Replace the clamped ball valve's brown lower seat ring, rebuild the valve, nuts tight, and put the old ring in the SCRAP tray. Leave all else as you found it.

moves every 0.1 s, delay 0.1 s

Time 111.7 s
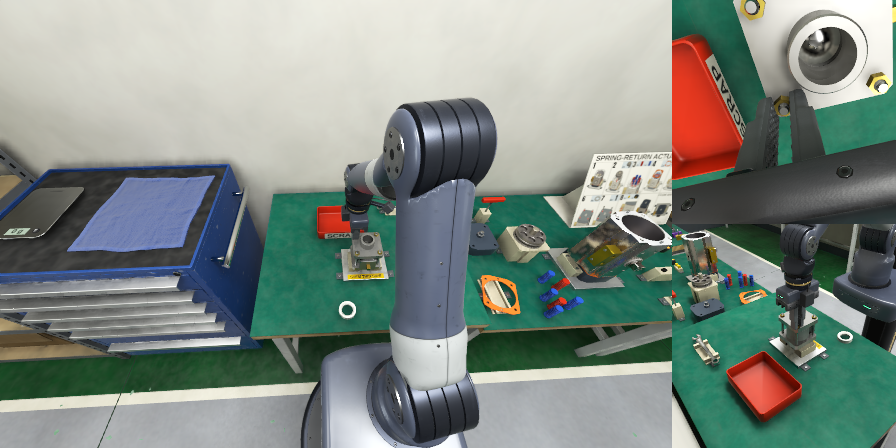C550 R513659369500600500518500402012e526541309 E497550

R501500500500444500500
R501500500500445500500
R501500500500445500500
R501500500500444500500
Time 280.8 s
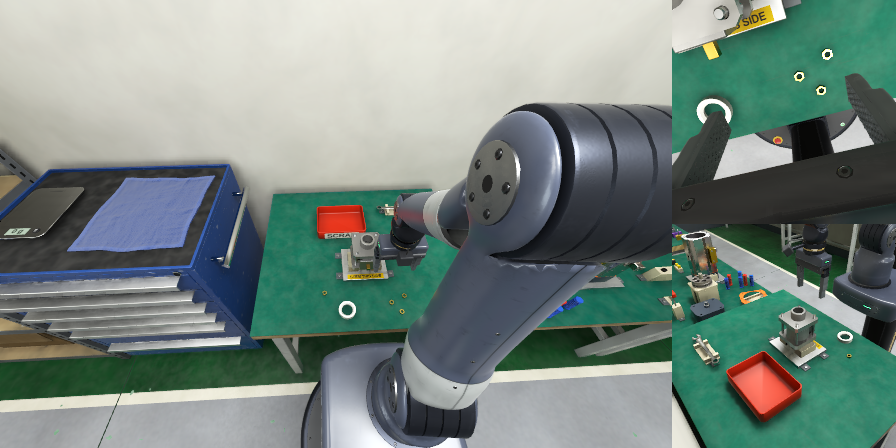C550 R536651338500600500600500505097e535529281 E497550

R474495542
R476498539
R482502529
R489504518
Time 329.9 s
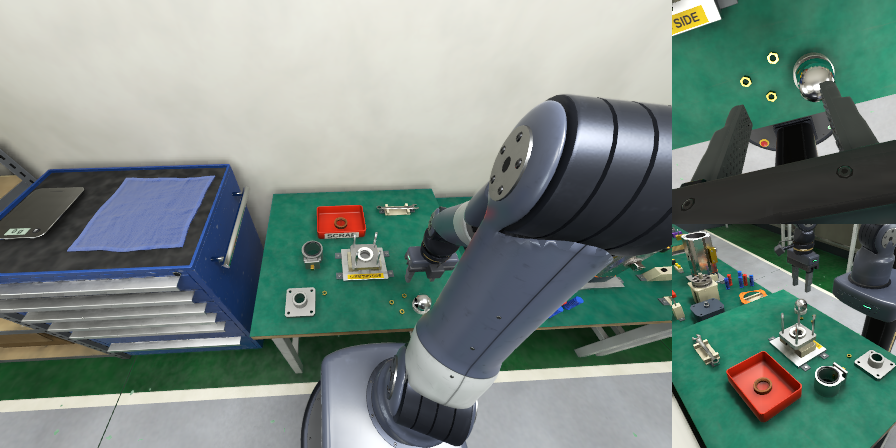C550 R557660329499600501600501505056e543530284 E497550

R513529490
R505521496
R501511498
hold
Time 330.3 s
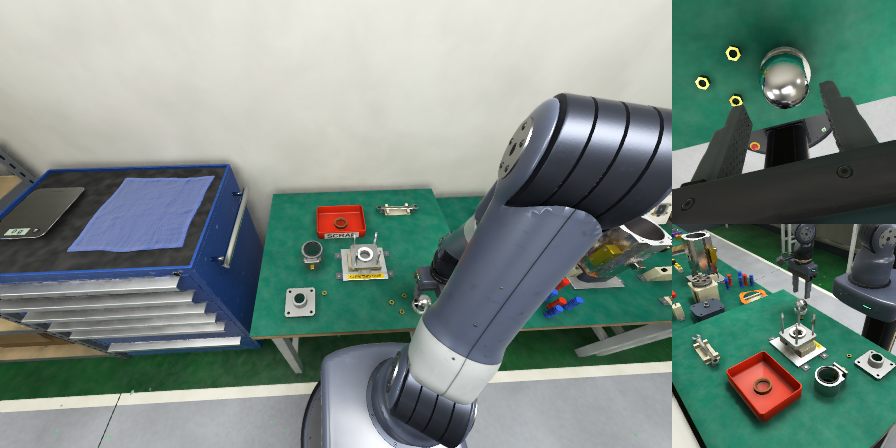C551 R563672324499600500600501505056e550534294 E497550

hold
R500501500
R500509500
R501518500499500500500
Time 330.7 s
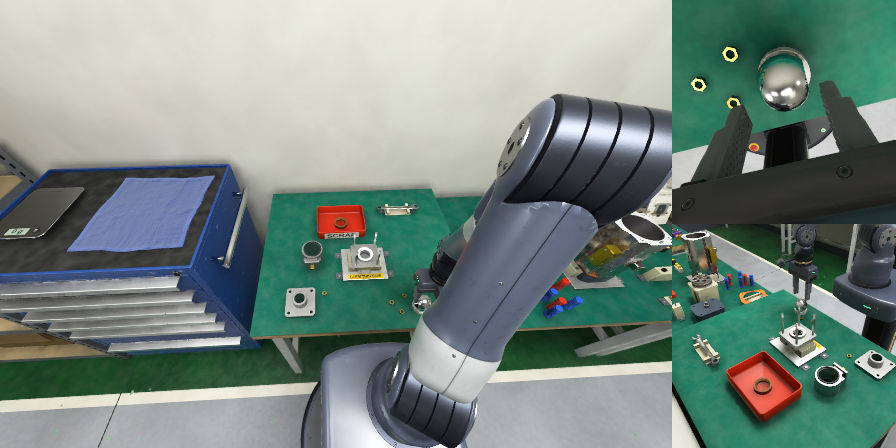C550 R564673323500600500600500505056e551535296 E497550

R501524500
R500525500
R500520500
R500514500
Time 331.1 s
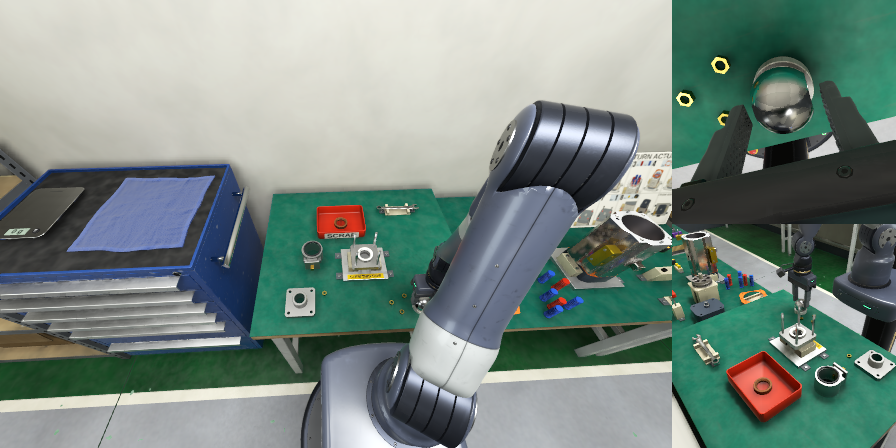C551 R564682323500600499600500505056e556541306 E497550

R500507499
hold
hold
hold
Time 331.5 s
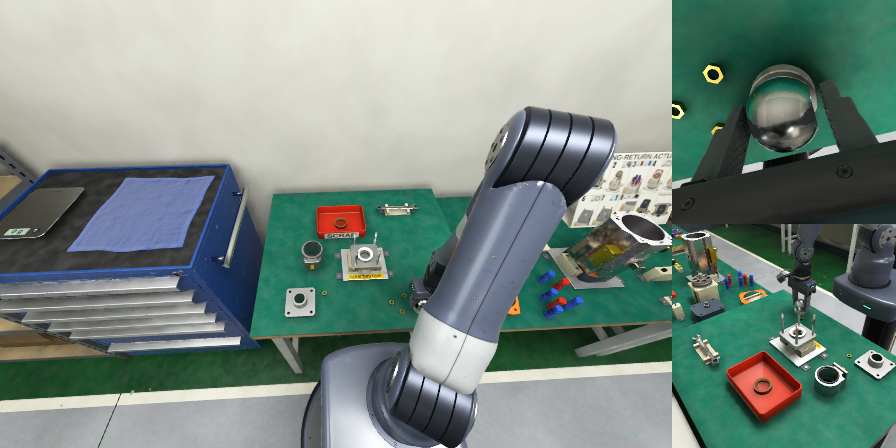C550 R567684325500600499600500506056e561542311 E497550

R500500500500500500475
hold
hold
hold
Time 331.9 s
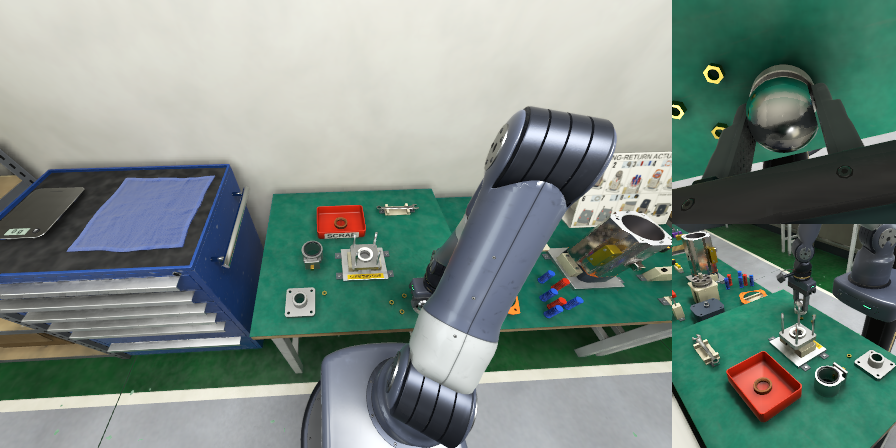C551 R564686324500600499600500505042e557544310 E497550

hold
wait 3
R500489500
R500477500
R497464501
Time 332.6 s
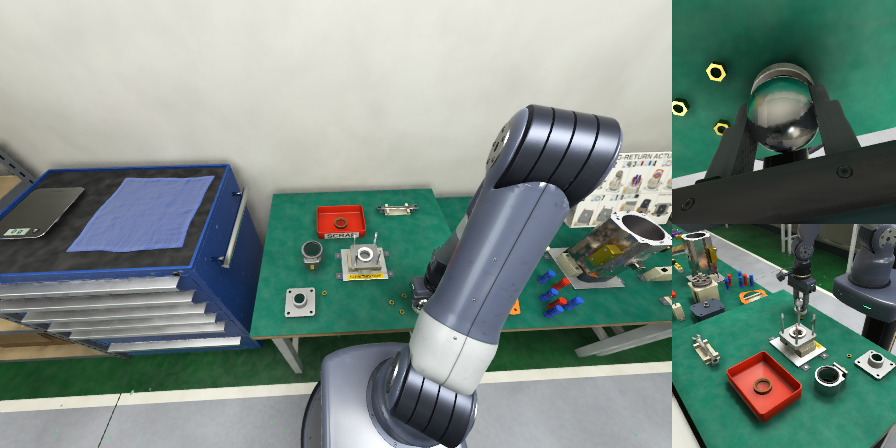C550 R567681325500600499600500506042e560541310 E497550

R494455504
R488452510
R483455515
R476461521
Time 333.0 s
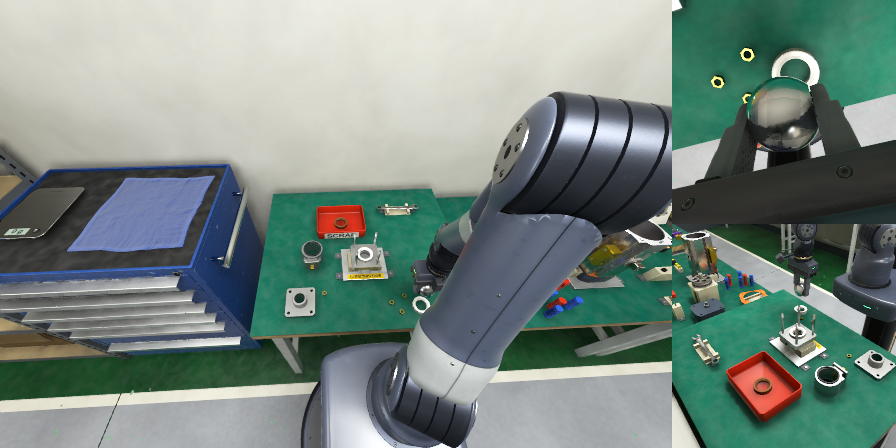C550 R560665327500600499600500505042e547532291 E497550

R471467526
R467475530
R464481532
R462487534
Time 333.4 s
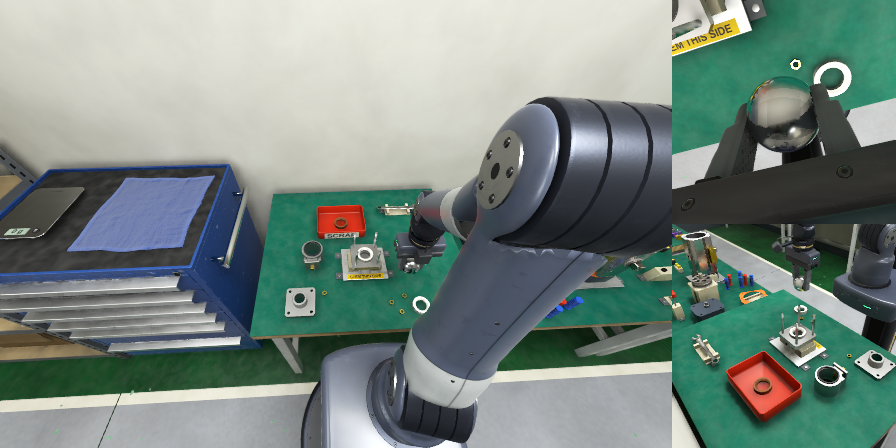C550 R547652338500600499600500505042e539529283 E497550

R461491535
R461495535501500501500
R463499534
R469508529
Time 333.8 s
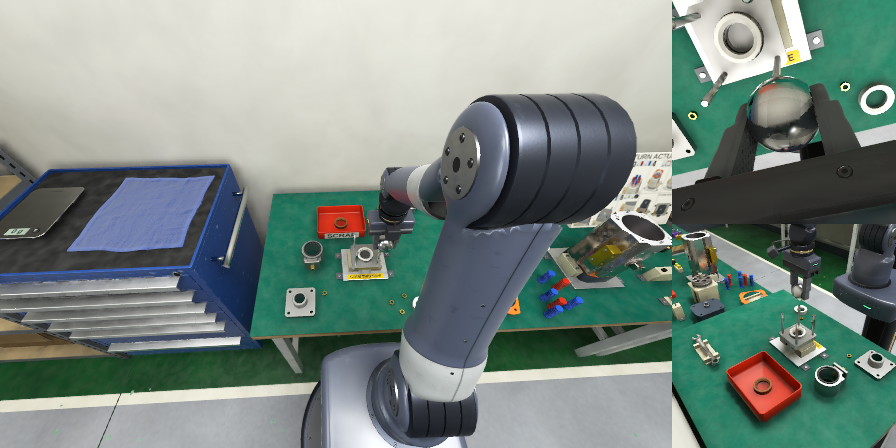C550 R534647354500600500600500506042e538529291 E497550

R477518521
R488527511
R497533504
R501530500
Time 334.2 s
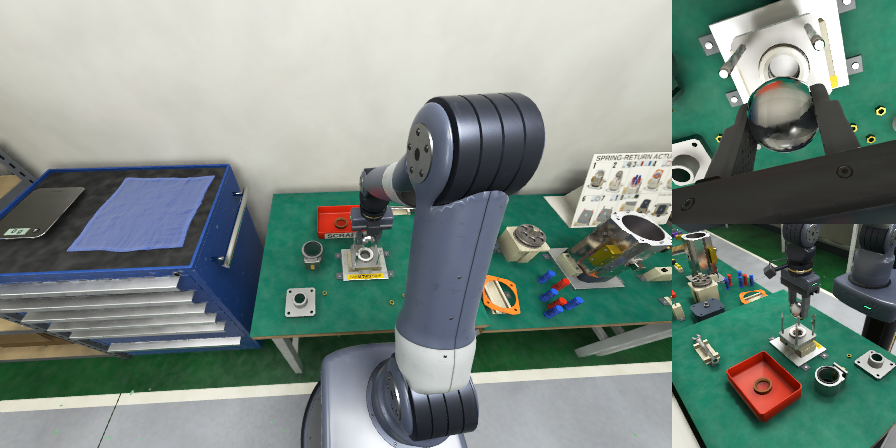C550 R525656361500600500600500506042e534534303 E497550

R501523499
R500512499
hold
hold
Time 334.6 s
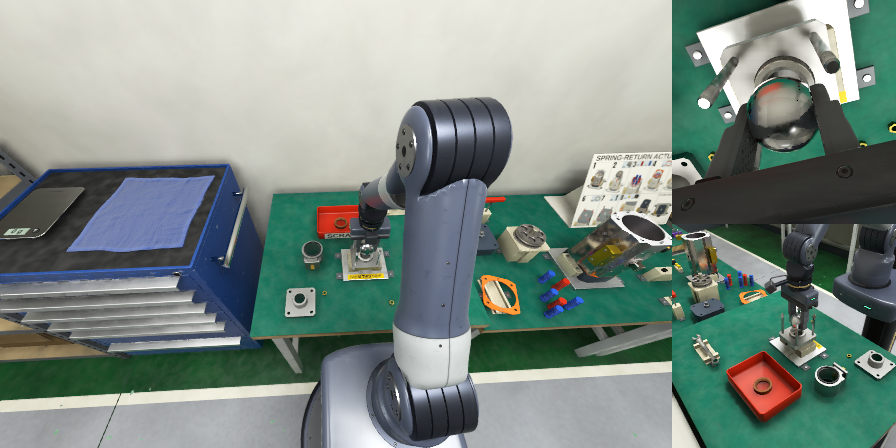C550 R525665362500600500600500506042e533538310 E497550

hold
R501504499
R501509499
R501509499
R501507499
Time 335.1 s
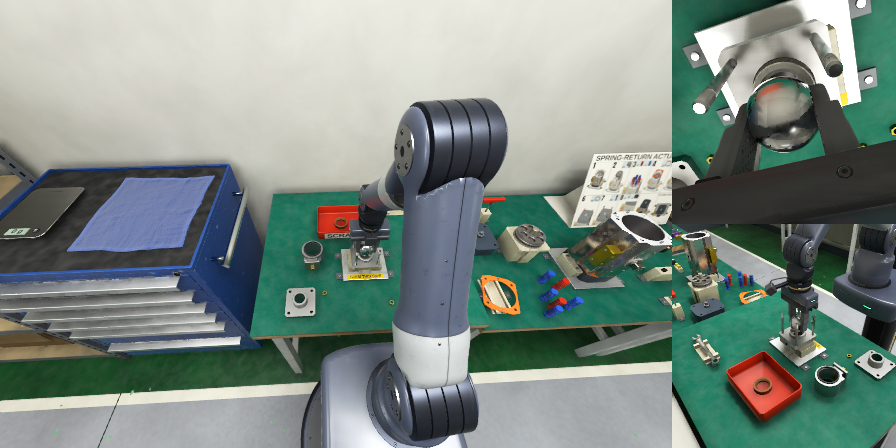C550 R525667362500600500600500506042e533539312 E497550

R501506500
R500506500
hold
hold
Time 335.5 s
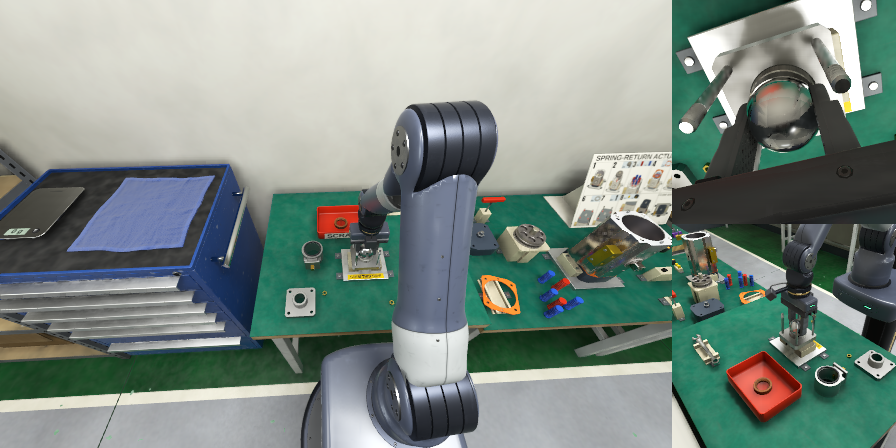C550 R525671362500600500600500506042e532541314 E497550

R501500499500500500514
hold
hold
R500500499
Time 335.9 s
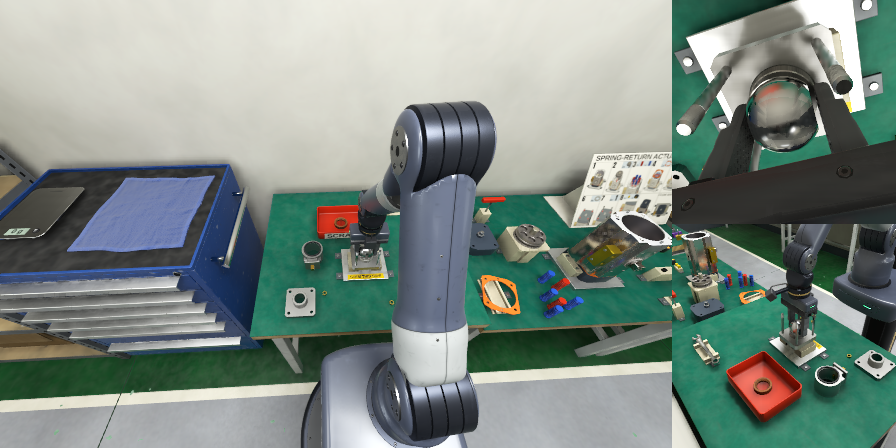C550 R525671362500600500600500506052e532541315 E497550

R500498499
R500488499
R501476500
R501463500
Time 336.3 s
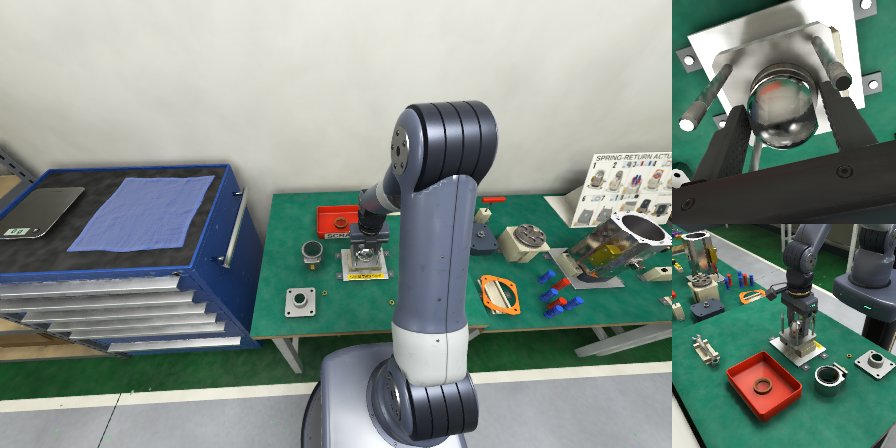C550 R525669361500600500600500506056e532540313 E497550

R498456499
R484462502
R468473506500500500531
R457487508
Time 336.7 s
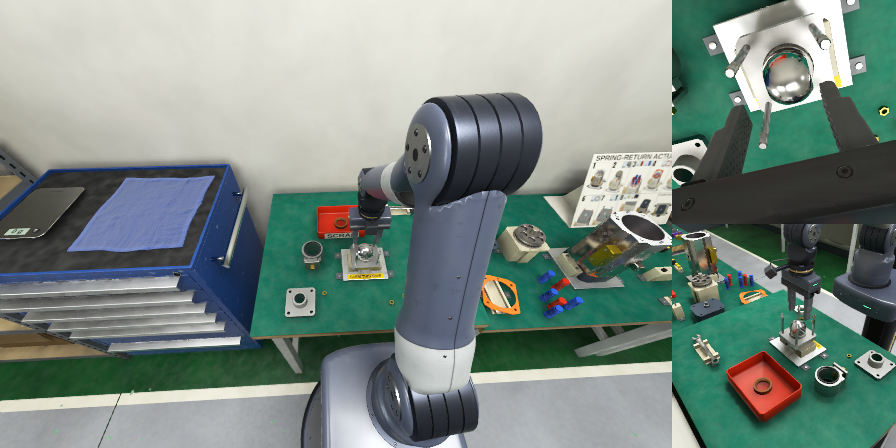C550 R519654361500600500600500505056e529536301 E497550

R452497508
R450505509
R450511509
R454518508
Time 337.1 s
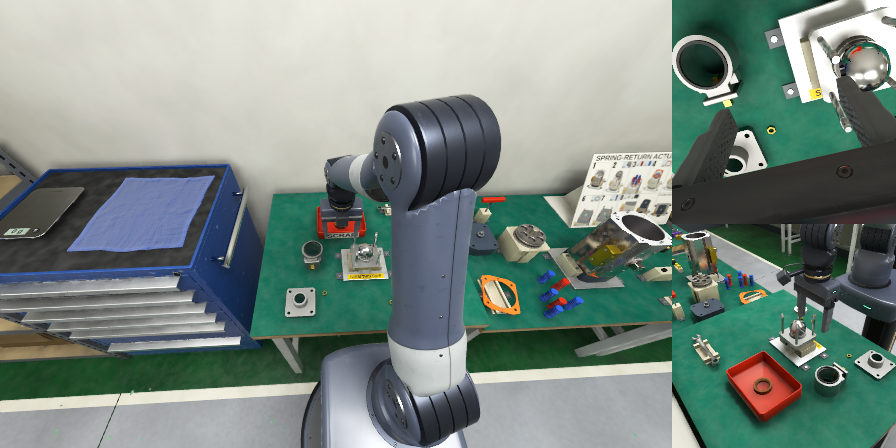C550 R502650366500600500600500506084e524536305 E497550

R458526508
R468535506
R478539504
R489533502
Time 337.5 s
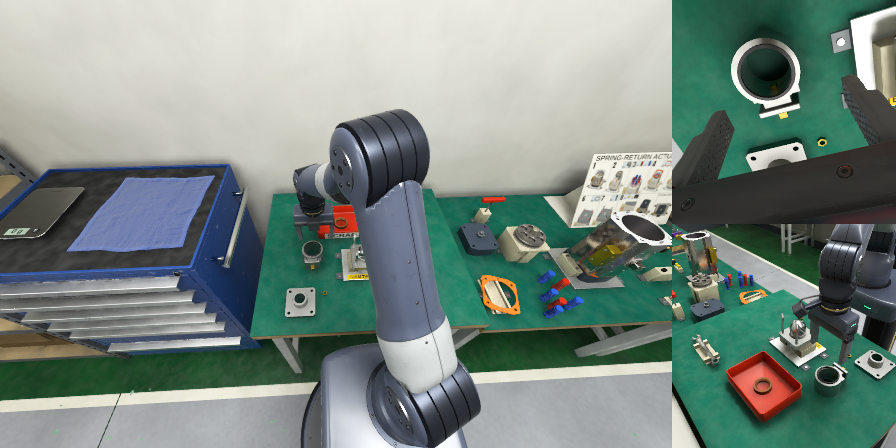C550 R484661369501600499600499506087e513545313 E497550

R496524500
R500512499
hold
hold
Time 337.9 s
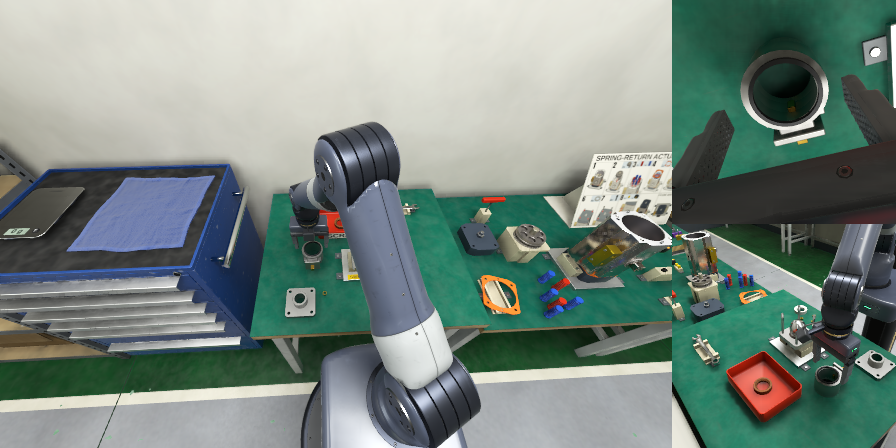C550 R481673369500600500600500506087e509551319 E497550

hold
hold
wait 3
R501509499
R501520499
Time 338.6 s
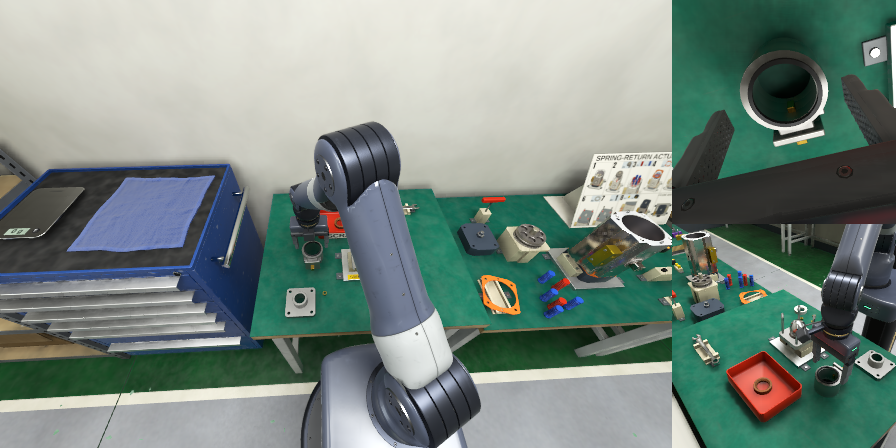C550 R481673369500600500600500506087e509551319 E497550

R501528499
R501528500
R501522500
R501515499
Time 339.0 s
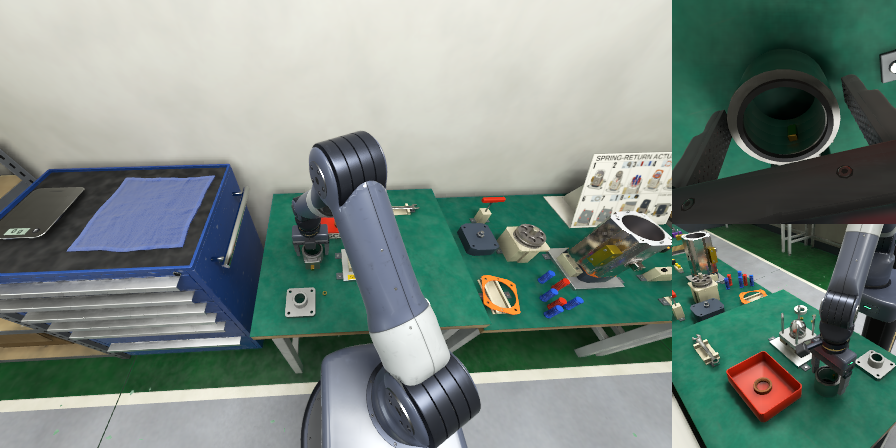C550 R481685369500600500600500506087e506557324 E497550

R501508499
hold
hold
hold
R501499499500500501475
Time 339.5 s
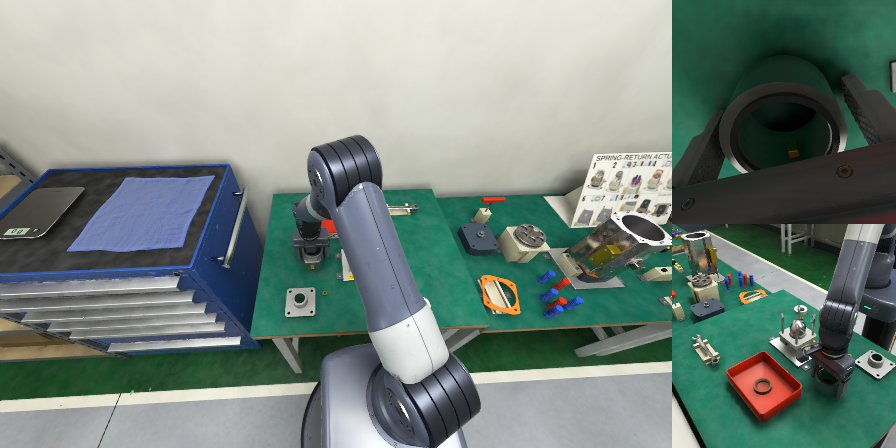C550 R481688369500600500600500506087e505559326 E497550

hold
hold
hold
hold
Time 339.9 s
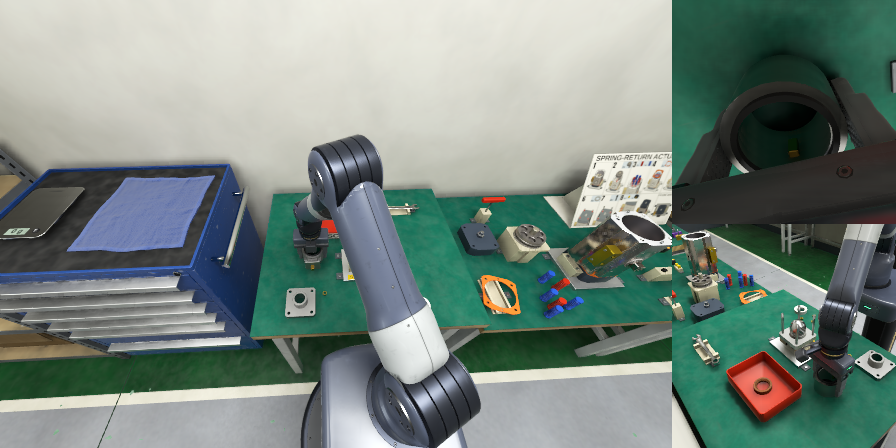C550 R481688369499600500600501506072e506559326 E497550

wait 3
R501491499
R501483499
R500476500
R501473499
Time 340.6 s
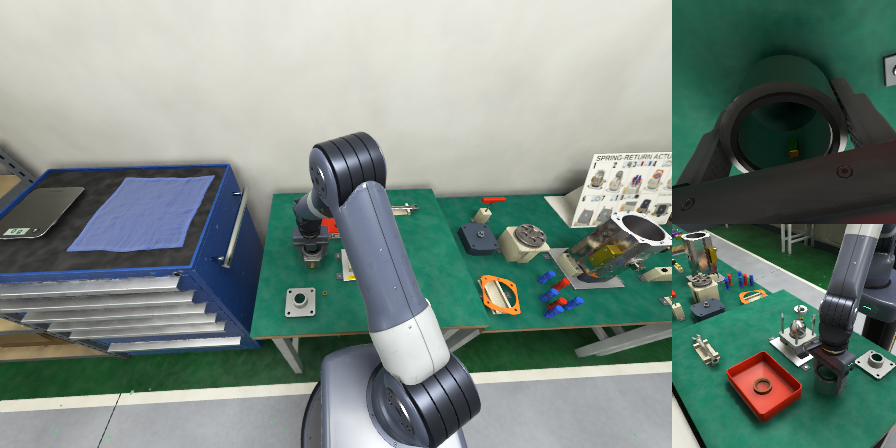C550 R481684369499600500600501506072e506557324 E497550

R501475499
R501481499
R501489499
R500494500
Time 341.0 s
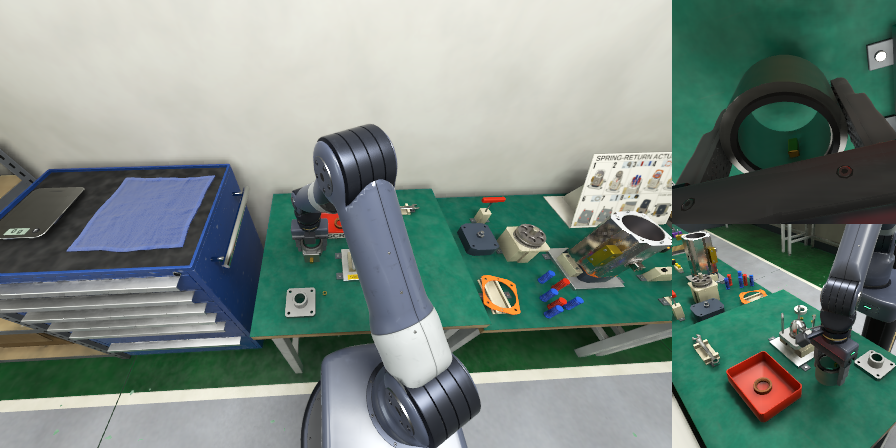C550 R481675369499600500600501506072e508552320 E497550

hold
hold
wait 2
R502487499
R503476498
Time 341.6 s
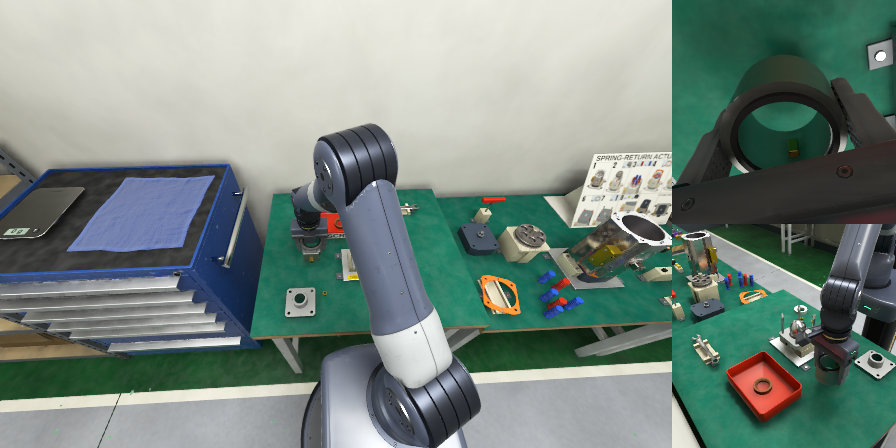C550 R481675369499600500600501506072e509552320 E497550

R508464497
R514457497
R523457496
R531463493
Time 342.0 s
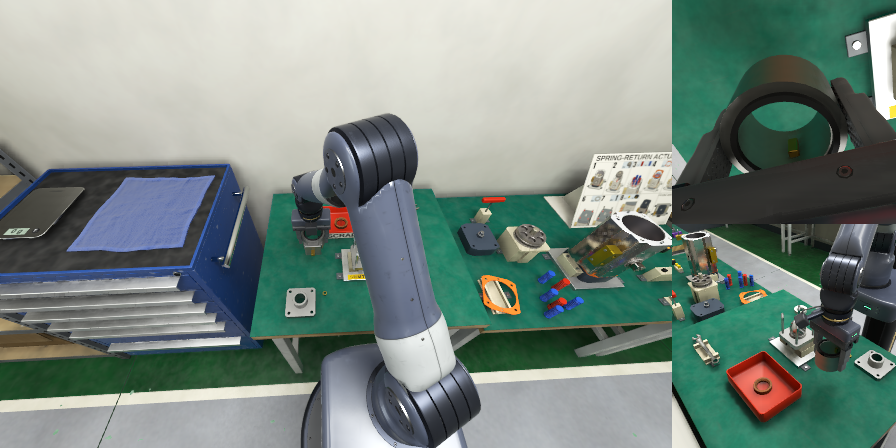C550 R484662369499600500600501506072e514545313 E497550

R539471491
R545480490500500499500
R548488490
R548494490
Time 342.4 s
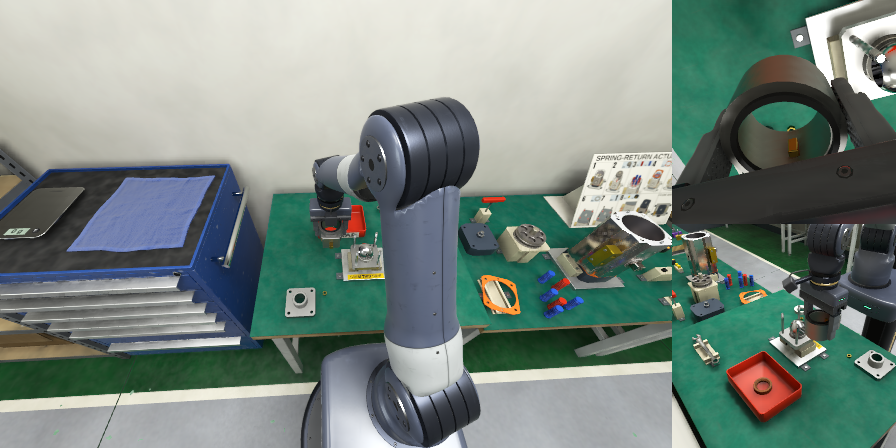C550 R500650366499600500600501506072e524536304 E497550

R547497491
R544499491
R534501493
R522503495
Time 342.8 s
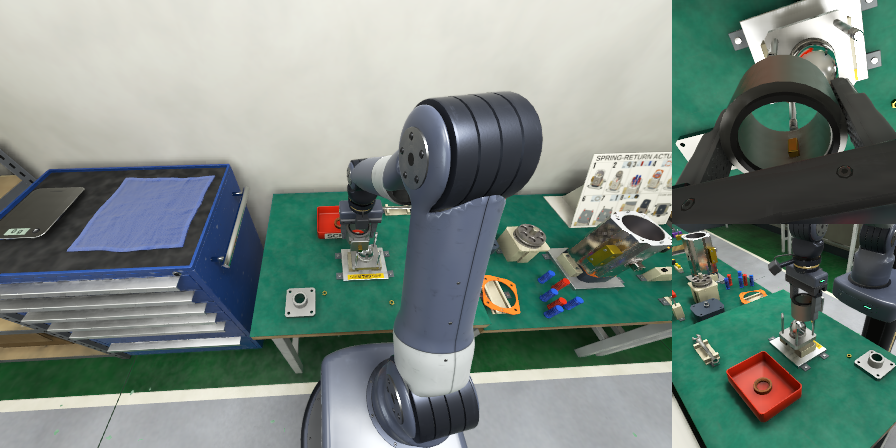C550 R520649362499600500600501506072e532533300 E497550

R511501498
hold
R501498499
hold
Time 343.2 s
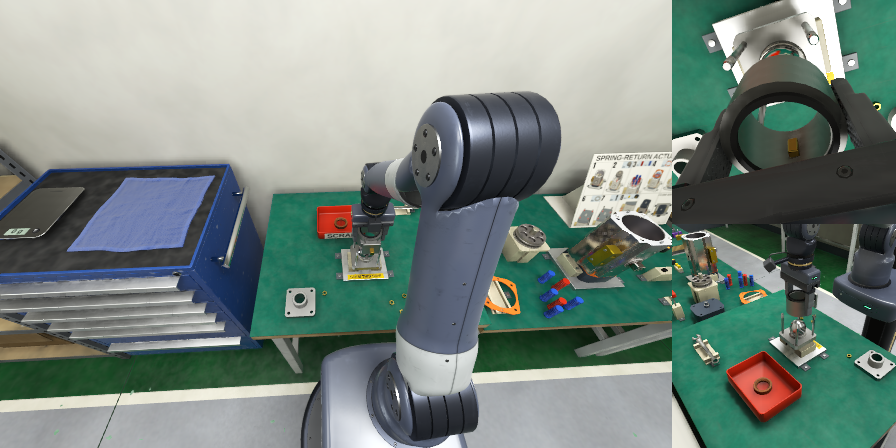C550 R526650361500600500600500506072e534533300 E497550

R500498499
hold
hold
R499498499
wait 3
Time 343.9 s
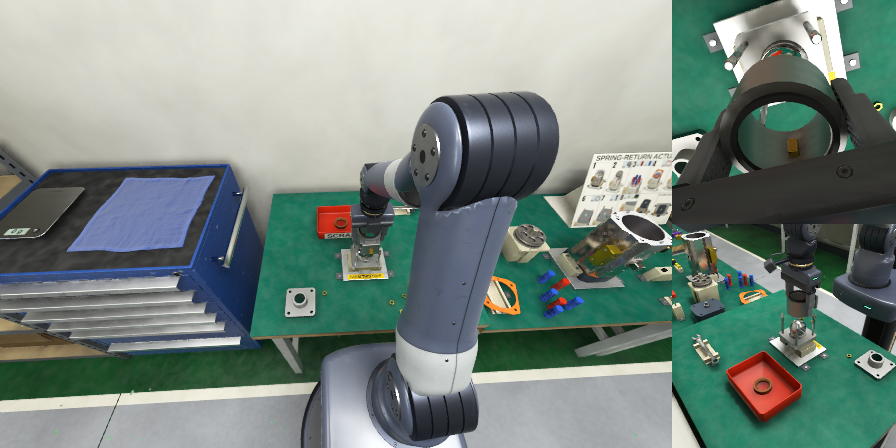C550 R525650361500600500600500506072e534533300 E497550

R501503499
R501509499
R501511499499500500500
R501511499
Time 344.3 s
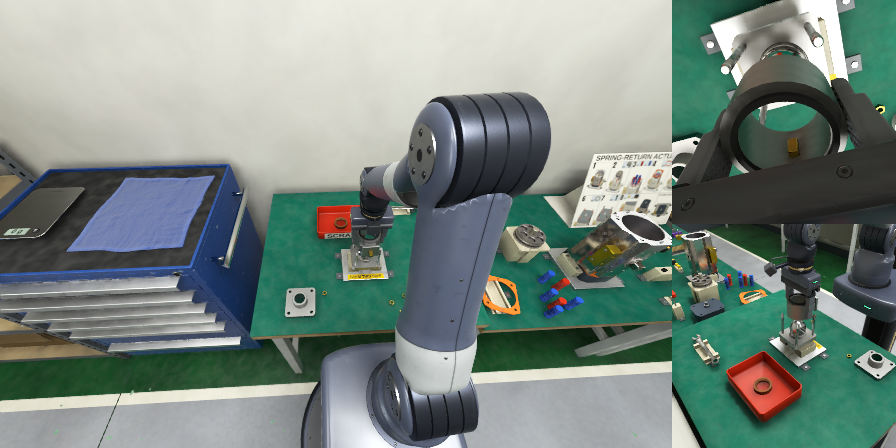C550 R525654361500600500600500506072e534534301 E497550

R501511500
R501511499
R500511499
R500511499
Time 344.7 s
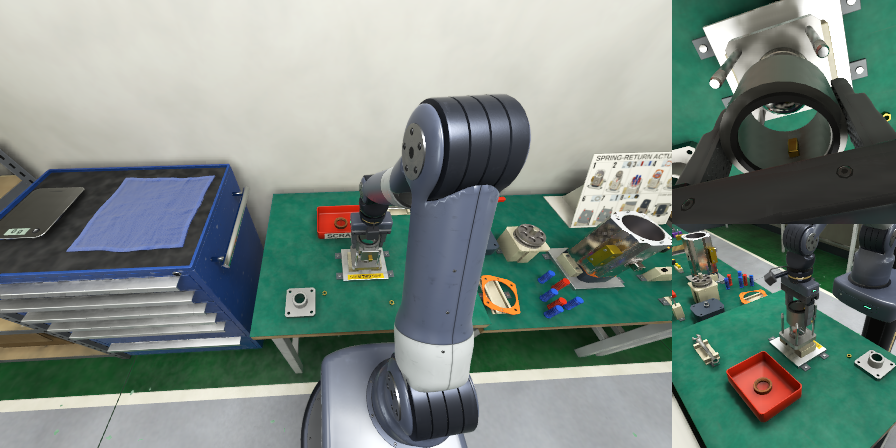C550 R525659361500600500600500506072e533536306 E497550

R500512499
R501511499
R501511499
R501511499
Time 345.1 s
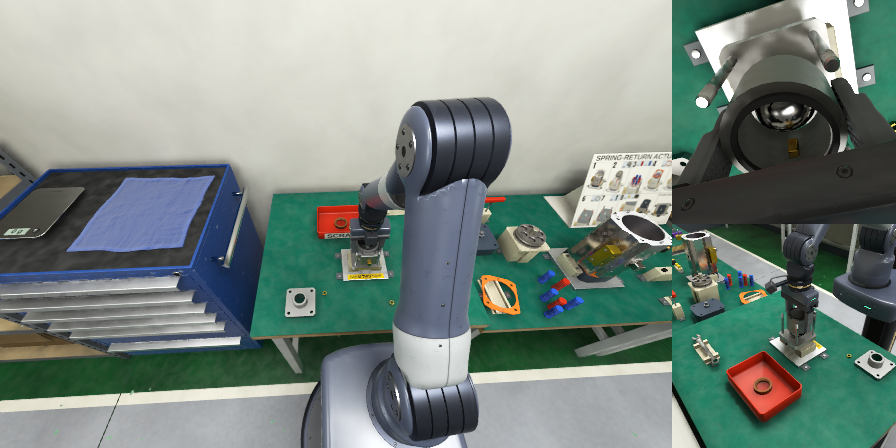C550 R525666361500600500600500506072e533538310 E497550

R500511499
R500509499
R500507499
R501506499
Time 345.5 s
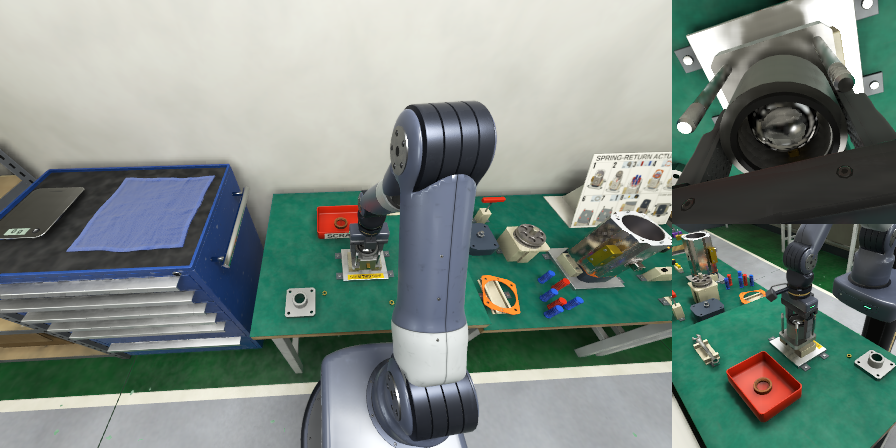C550 R525671361500600500600500506072e532541314 E497550

hold
hold
hold
R500501499500500500515
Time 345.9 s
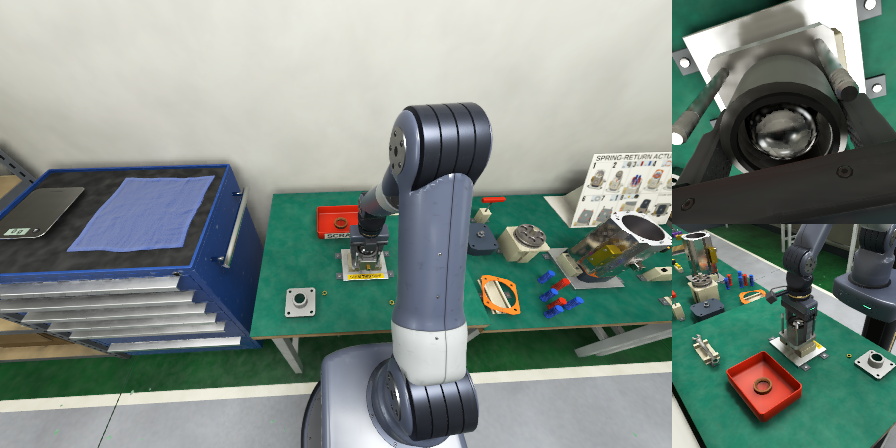C550 R525673361500600500600501506072e532542316 E497550

hold
hold
hold
R501497499
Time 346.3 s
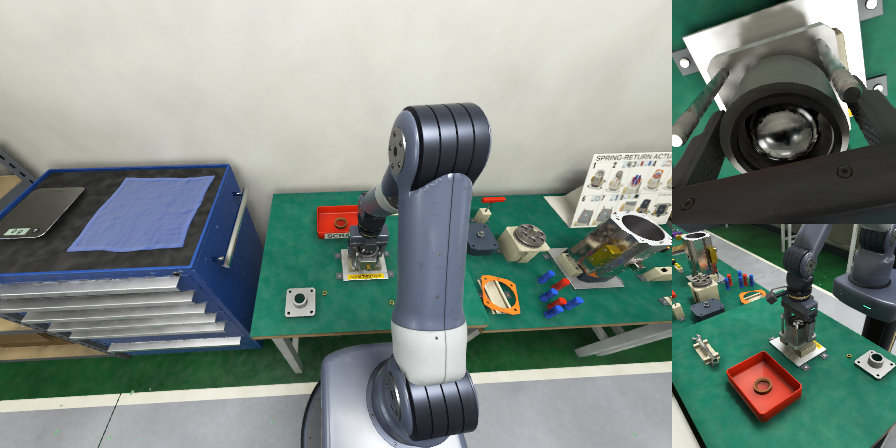C550 R525673361500600500600501506087e532542316 E497550

R501488499
R501476499
R500462499
R502455497
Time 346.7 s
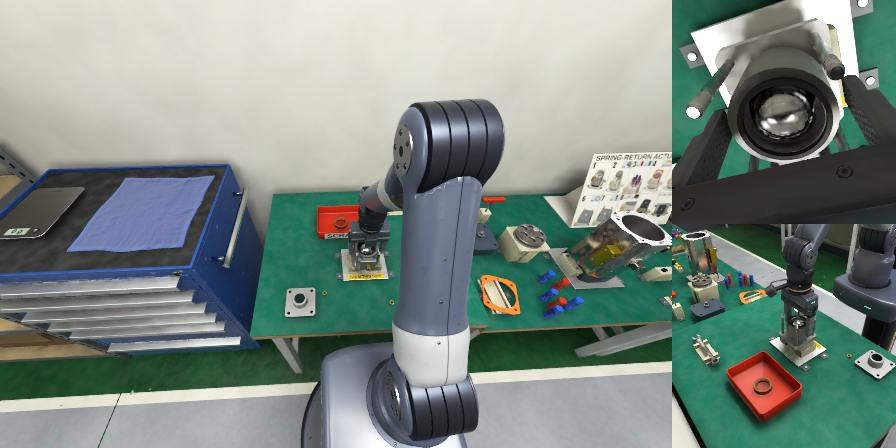C550 R525666361500600500600500506087e533540312 E497550

R513461488
R525475479500500500478
R533488471
R538497466
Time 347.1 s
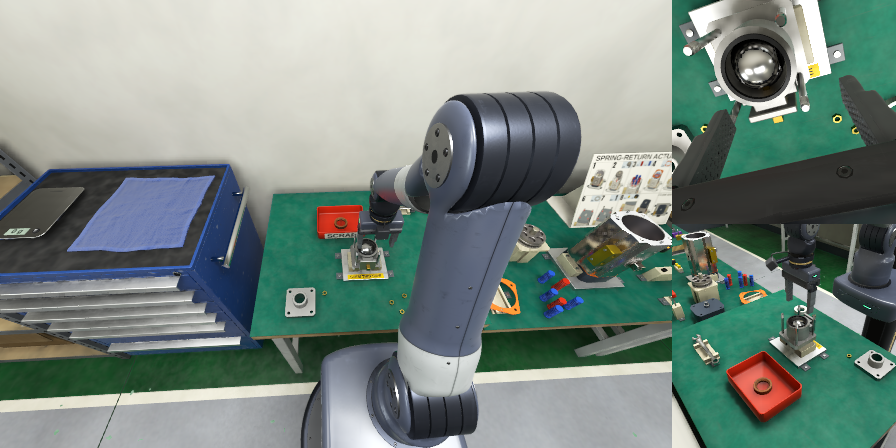C550 R532651355499600500600501506079e536532298 E497550

R540504465
R540508465
R539512466
R538516466
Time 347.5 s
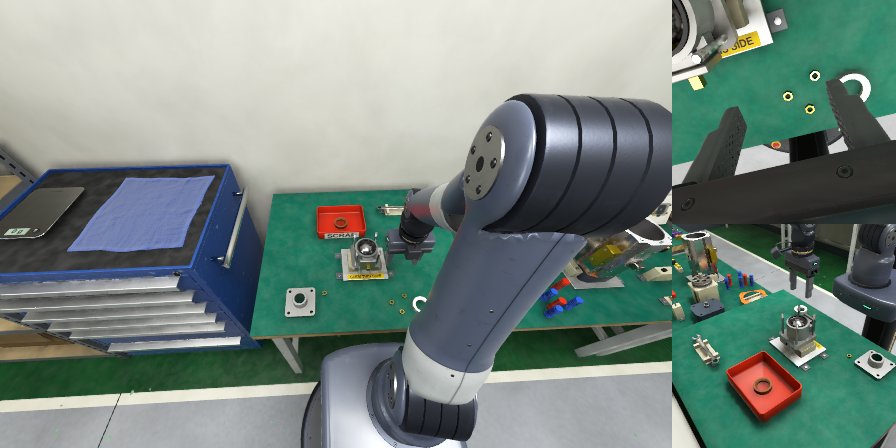C550 R546655339499600500600501505065e538530287 E497550

R535524470
R532532473
R524539479
R517542486
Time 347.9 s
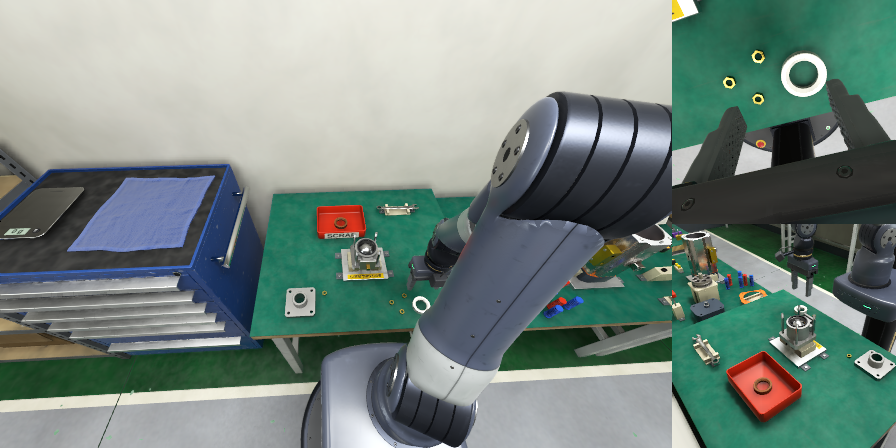C550 R560667327499600500600501505065e545532289 E497550

R510536492
R504526496
R501514499
R500504500
